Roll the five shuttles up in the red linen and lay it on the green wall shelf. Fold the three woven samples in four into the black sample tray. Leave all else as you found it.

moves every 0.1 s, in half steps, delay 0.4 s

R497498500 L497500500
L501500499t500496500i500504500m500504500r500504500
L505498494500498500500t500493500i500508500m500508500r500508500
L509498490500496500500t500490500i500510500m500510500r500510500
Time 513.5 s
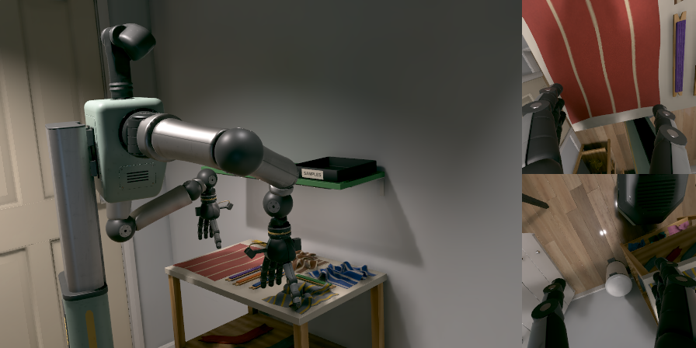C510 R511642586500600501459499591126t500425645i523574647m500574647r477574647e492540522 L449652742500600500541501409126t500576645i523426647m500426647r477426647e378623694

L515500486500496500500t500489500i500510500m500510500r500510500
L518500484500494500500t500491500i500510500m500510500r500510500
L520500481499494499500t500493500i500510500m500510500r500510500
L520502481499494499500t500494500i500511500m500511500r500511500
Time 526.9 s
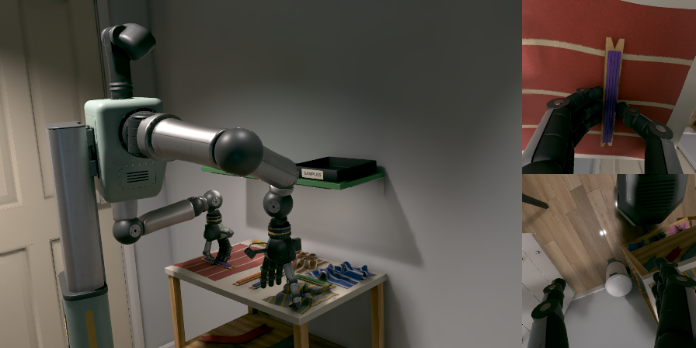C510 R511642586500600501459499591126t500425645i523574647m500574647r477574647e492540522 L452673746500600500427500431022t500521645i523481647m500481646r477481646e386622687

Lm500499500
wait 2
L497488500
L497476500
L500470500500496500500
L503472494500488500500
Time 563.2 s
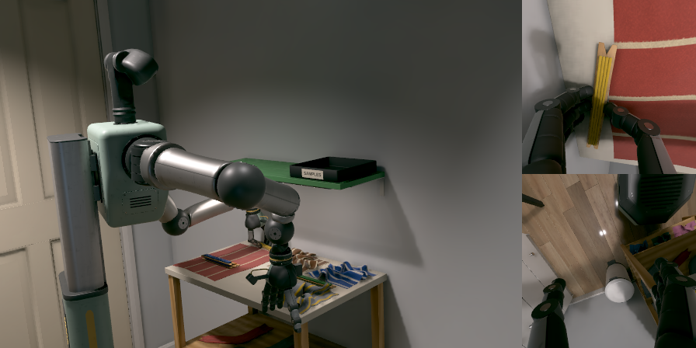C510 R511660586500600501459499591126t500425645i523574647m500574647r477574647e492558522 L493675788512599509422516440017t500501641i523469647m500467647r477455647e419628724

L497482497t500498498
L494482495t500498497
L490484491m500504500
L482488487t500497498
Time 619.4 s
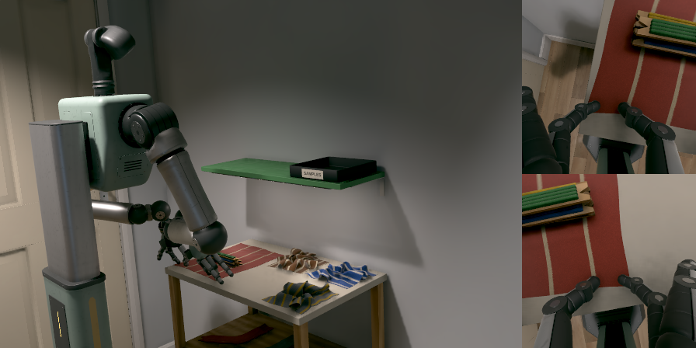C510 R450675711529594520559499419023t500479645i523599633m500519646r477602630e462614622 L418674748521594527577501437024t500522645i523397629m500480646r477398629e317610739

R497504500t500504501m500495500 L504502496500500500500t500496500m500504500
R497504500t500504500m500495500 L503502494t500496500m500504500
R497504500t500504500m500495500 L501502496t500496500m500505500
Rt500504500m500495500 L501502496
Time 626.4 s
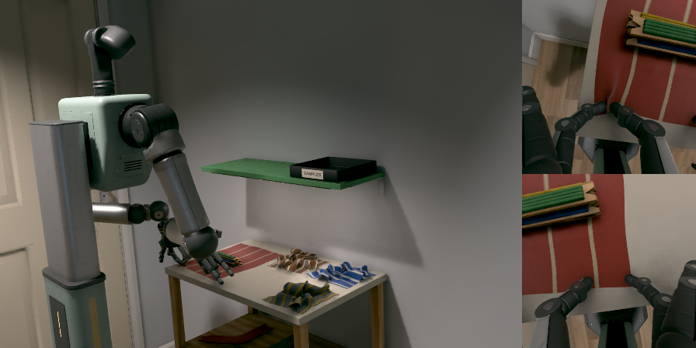C510 R449675712526594523560503420046t500468645i523603629m500531646r477600632e456616618 L419674747526594523576495435004t500510644i523399630m500488645r477400631e314612728

R494502503503500503500t500505500
R494502503t500505500m500495500
Rt500505500
R494502500t500505500
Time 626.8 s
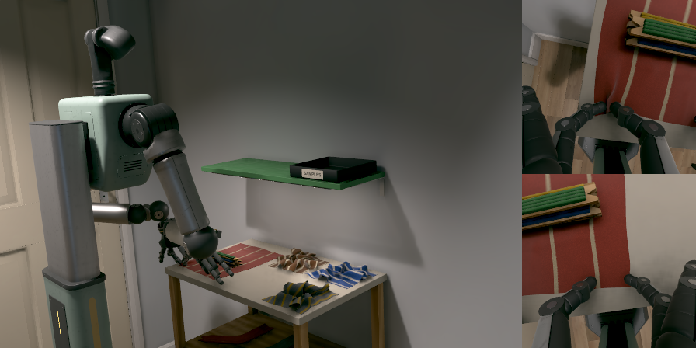C510 R449675713526594523561503421038t500474645i523603629m500529646r477600632e455616618 L419674747526594523576495435004t500510644i523399630m500488645r477400631e314612728

R493502502t500505500m500495500
Rt500505500
R496502502t500505500
R496502502t500505500m500496500
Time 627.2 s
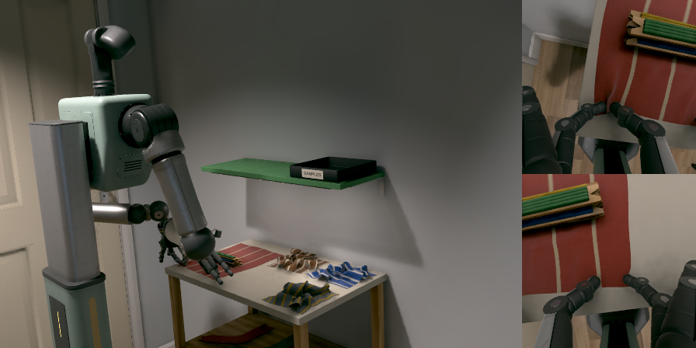C510 R449675713525594524561504421031t500479645i523603629m500528646r477600632e454616618 L419674747526594523576495435004t500510644i523399630m500488645r477400631e314612728

R494502503t500505500m500496500
Rt500505500m500496500
Rt500505500m500496500
Rt500505500
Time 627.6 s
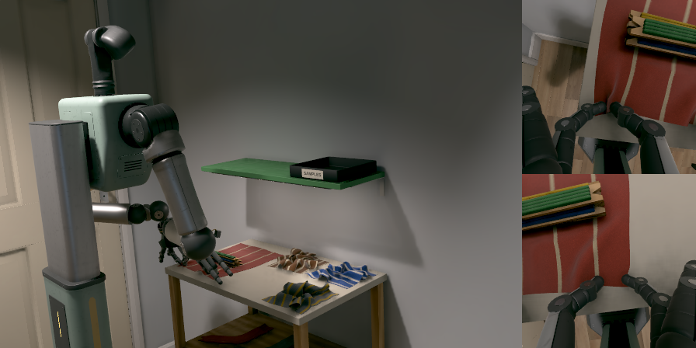C510 R448675714525594524561504421024t500485645i523603629m500526646r477600632e454616619 L419674747526594523576495435004t500510644i523399630m500488645r477400631e314612728

Rt500505500m500496500
Rt500505500
Rt500505500m500496500
Rt500505500m500496500
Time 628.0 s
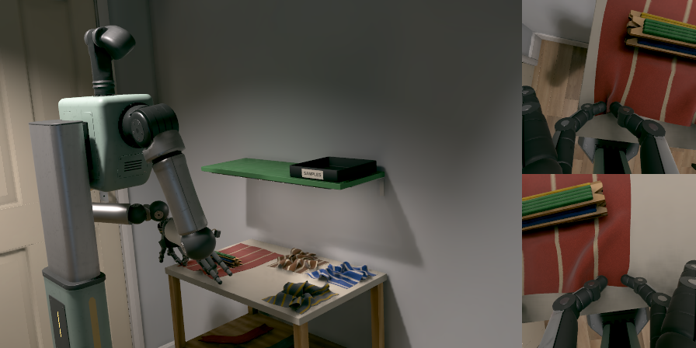C510 R448675714525594524561504421017t500490645i523603629m500525646r477600632e454616619 L419674747526594523576495435004t500510644i523399630m500488645r477400631e314612728

Rm500496501
Rt500486500m500494501r500504496
R501502496t500481499m500499500
R501502496t500475498m500503500
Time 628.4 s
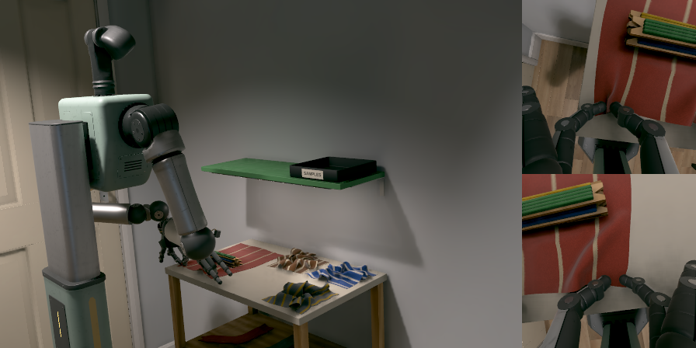C510 R448675714525594524561505421009t500495645i523603629m500522646r477600632e453617619 L419674748526594523576495435004t500510644i523399630m500488645r477400631e314612728

R501502496t500482499m500509500r500503498
R501500493t500487500m500515500
Rt500490501m500520501r500503497
R503500494t500491501m500521500r500501499
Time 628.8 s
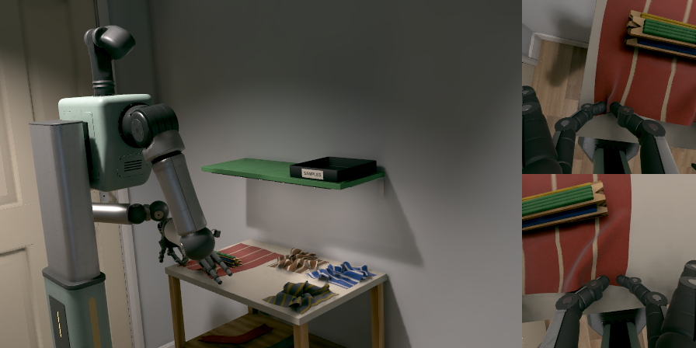C510 R448675714525594524561505421015t500485645i523603629m500518646r477600632e453617618 L419674747526594523576495435004t500510644i523399630m500488645r477400631e314612728

Rm500518500
R501500496m500514500
hold
Rm500505501
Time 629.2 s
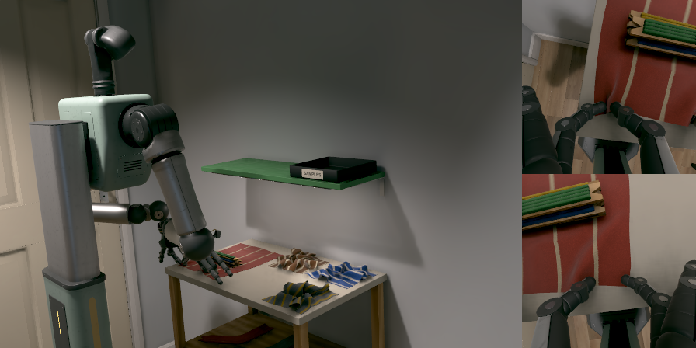C510 R448675713525594525561505421044t500469645i523603629m500530646r477602629e453616617 L419674748526594523576494435004t500510644i523399630m500488645r477400631e314612728

R500502497m500501501
Rm500499501
R500502497499500499500m500498501
Rm500496502
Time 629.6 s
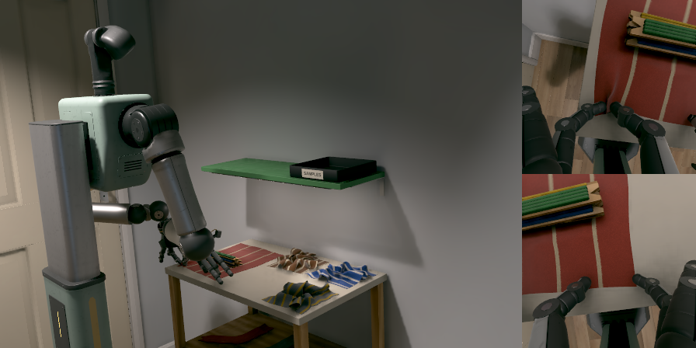C510 R449674713525594524561505421062t500464645i523603629m500543646r477602629e453616617 L419674748526594523576494435004t500510644i523399630m500488645r477400631e314612728

Rm500496502
R499504499500500500500m500495501
Rm500494501
R499504499500500500500m500493501
R497504500m500492501
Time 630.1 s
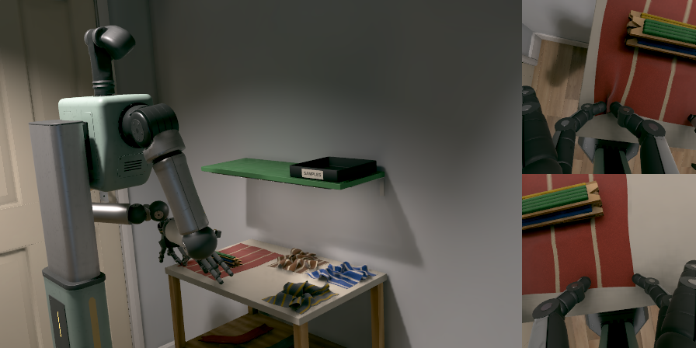C510 R449674713526594523561503420060t500464645i523603629m500542646r477602629e456616619 L419674747526594523576495435004t500510644i523399630m500488645r477400631e314612728

Rm500492500
R496504502501500501500m500491500
Rm500491500
Rm500490500
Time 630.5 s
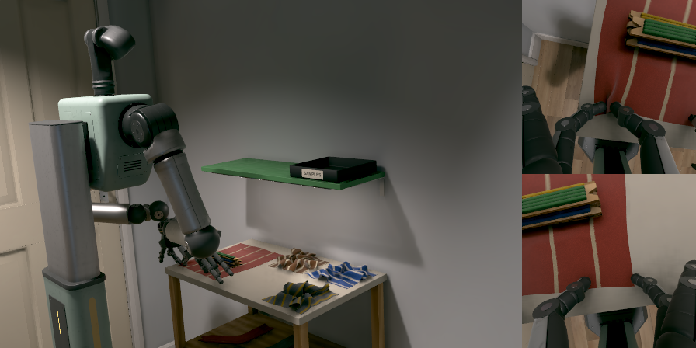C510 R449675712527594522560502420058t500464645i523603629m500540647r477602629e458615620 L419674747526594523576495435004t500510644i523399630m500488645r477400631e314612728

R496502502m500489500
R496498502
R494494503m500490500
R492492506m500494499
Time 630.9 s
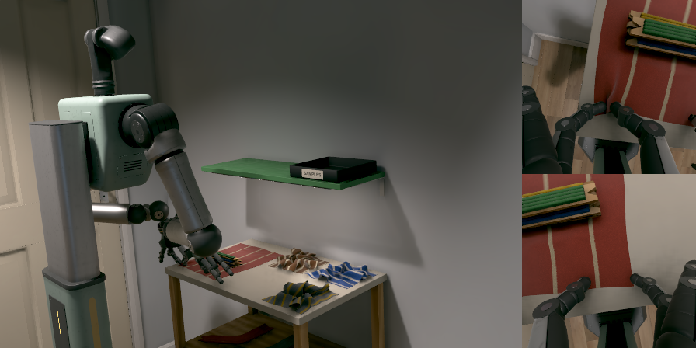C510 R449675712527594521560501420058t500464645i523603629m500539647r477602629e459615621 L419674747526594523576495435004t500510644i523399630m500488645r477400631e314612728

R492494509m500502500
R495500506m500506500
R497506500
R499506499m500504500
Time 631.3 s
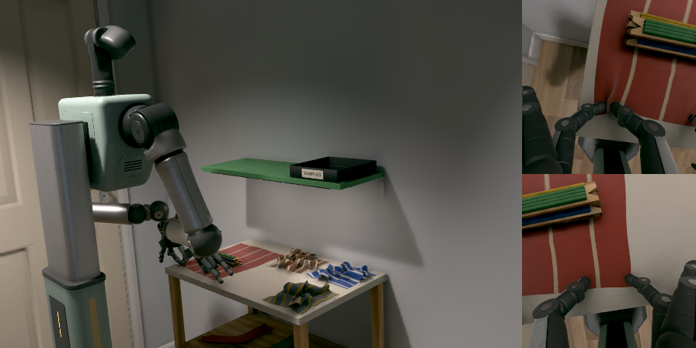C510 R449674713526594522560502420048t500464645i523603629m500529647r477602629e458615621 L419674747526594523576495435004t500510644i523399630m500488645r477400631e314612728

R500504500
Rm500502500
Rm500502501
R500502497m500503501
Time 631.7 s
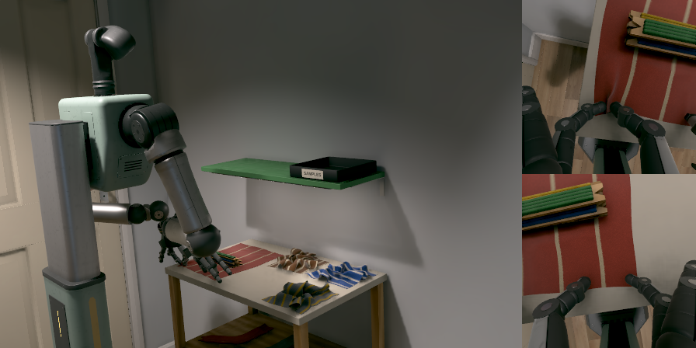C510 R448675714526594523560502420052t500463645i523603629m500533647r477602629e457616622 L419674747526594523576495435004t500510644i523399630m500488645r477400631e314612728

hold
Rt500503500m500499501
R499502499t500505500m500496501
R499502501t500505500
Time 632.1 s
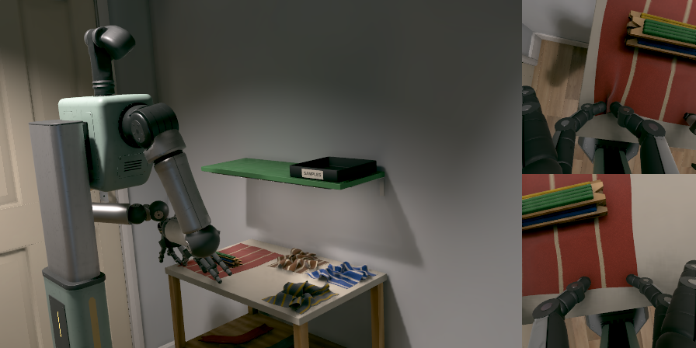C510 R448675714526594522560502420052t500463645i523603629m500533646r477602629e457616622 L419674747526594523576494435004t500510644i523399630m500488645r477400631e314612728

R496504504t500506499m500495500
R496504504t500506500
R494504503t500506500m500495500
R493502504503498503500t500505500
R493502504t500505500
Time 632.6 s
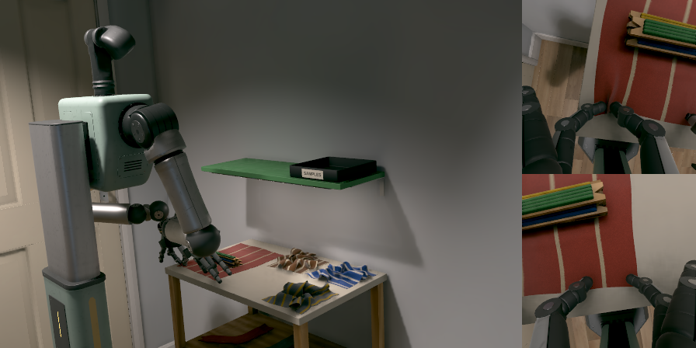C510 R448675715526594522560502420048t500468645i523603629m500533646r477602629e457616623 L419674747526594523576495435005t500510644i523399630m500488645r477400631e314612728

R493504504t500505500
R493504504t500505500m500500501
R494504503504500501500t500505500
R494504503t500505500m500499500
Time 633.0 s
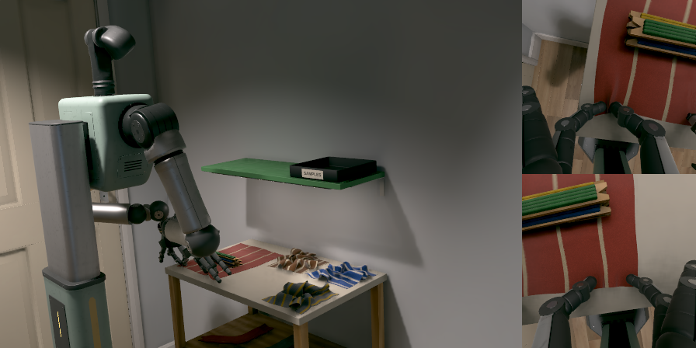C510 R447675715526594523561503420042t500474645i523603629m500533646r477602629e456616623 L419674747526594523576495435005t500510644i523399630m500488645r477400631e314612728

R494504503t500505500m500499500
R493504504503498503500t500506500m500499500
R493504504t500506500m500500501
R494504503503498503500t500506500m500500501
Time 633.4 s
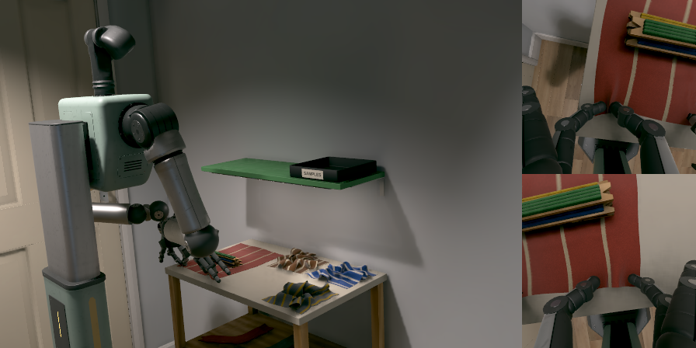C510 R446675716526594524560503420040t500479645i523603629m500536646r477602629e456616623 L419674747526594523576495435005t500510644i523399630m500488645r477400631e314612728

R494504503t500506500
R496504504t500506499m500499500
R495504506t500506499m500499500
R495504506t500506500m500499501
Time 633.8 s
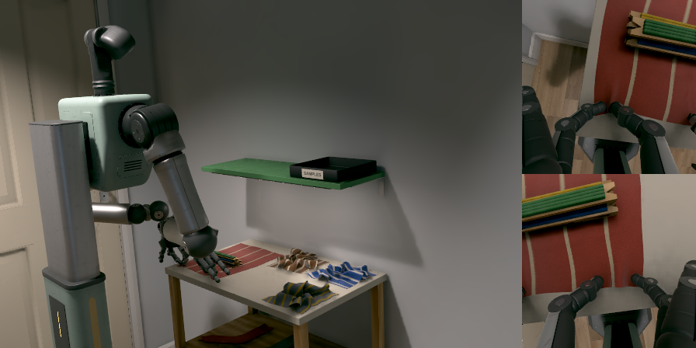C510 R446674717525594524561504421039t500484645i523603629m500541646r477602629e454617623 L419674747526594523576495435005t500510644i523399630m500488645r477400631e314612728

R494504503t500505500m500499501
Rt500505500m500499501
R497504500t500506500m500499501
Rt500506500
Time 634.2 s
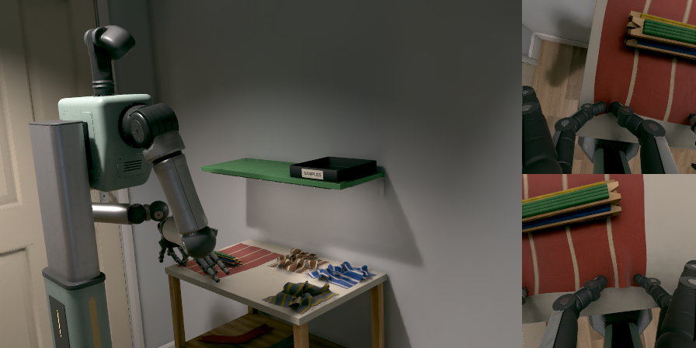C510 R445675718525594525561504421038t500490645i523603629m500545646r477602629e454617624 L419674747526594523576495435005t500510644i523399630m500488645r477400631e314612728

Rt500505498i500499500m500491501r500499501
Rt500509495i500497503m500480499r500495504
Rt500514491i500494505m500470496r500494505
Ri500494505m500471496r500494505
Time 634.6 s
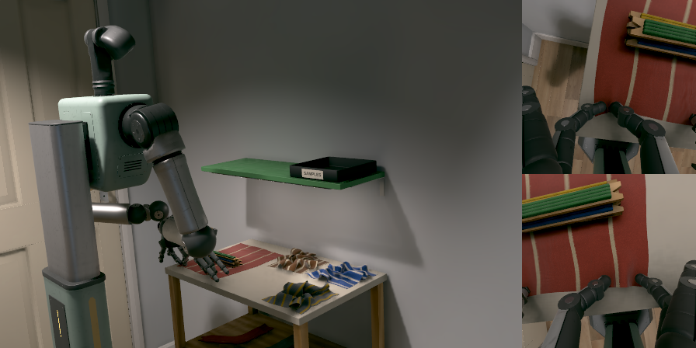C510 R445674719525594525561504421033t500496645i523603629m500547646r477602629e454617625 L419674747526594523576495435005t500510644i523399630m500488645r477400631e314612728

Rt500510495i500494505m500479495r500494505
Rt500504500i500494505m500491499r500494505
Rt500500501i500493505m500497500r500493505
Rt500502500m500494499
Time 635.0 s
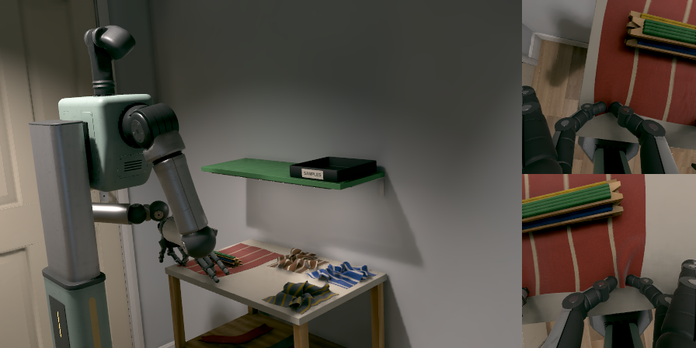C510 R445675719525594525561505421000t500507639i523598634m500523644r477597634e453617624 L419674747526594523576495435005t500510644i523399630m500488645r477400631e314612728

Rt500503498m500490497
Rt500505497i500496502m500487496r500494504
R501500499t500507496i500496502m500485495r500493504
Ri500496502
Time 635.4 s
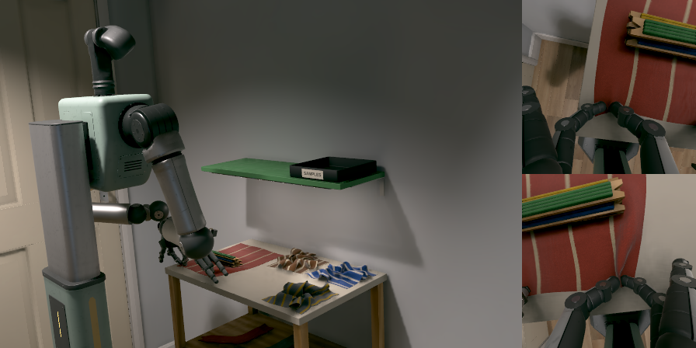C510 R445675719524594525561505421000t500506641i523590639m500523645r477594637e452617623 L419674747526594523576495435005t500510644i523399630m500488645r477400631e314612728

R501498496500502500500i500495503r500493504
Ri500495502
Ri500496502r500493504
R500500497i500497501r500493504
Ri500497501
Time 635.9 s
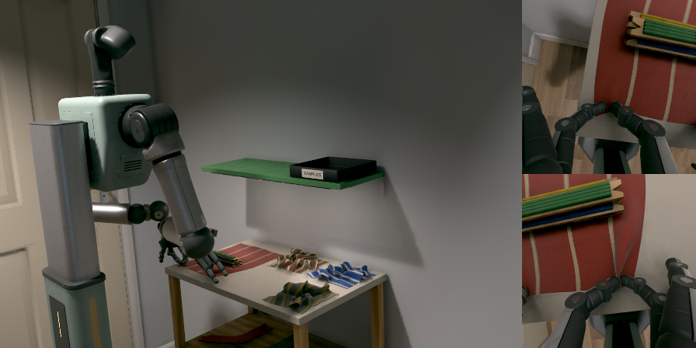C510 R445675718525594524561505421000t500507640i523585642m500523645r477592637e453617624 L419674747526594523576495435005t500510644i523399630m500488645r477400631e314612728

R499500499r500493504
hold
hold
hold
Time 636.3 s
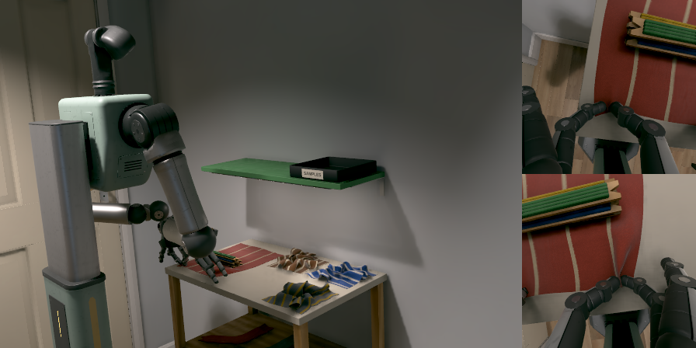C510 R445675718525594524561504421000t500507640i523580644m500523645r477589639e454617624 L419674747526594523576495435005t500510644i523399630m500488645r477400631e314612728

hold
R500494500t500509495m500481494r500493504 L500494500t500499500m500501500
R504488501500500500500t500510493m500478492 L501488501501500501500t500493497i500501501m500510496r500502502
R507482504t500511493r500493504 L503480503503500503500t500486493i500504503m500521490r500504503
R506478505500500500500t500509494m500481493r500493503 L503476503t500481490i500507506m500526485r500506505
R506474505500498500500t500503498i500499501m500490497r500494503 L507472504500500503500t500501502i500497497m500496503r500496497
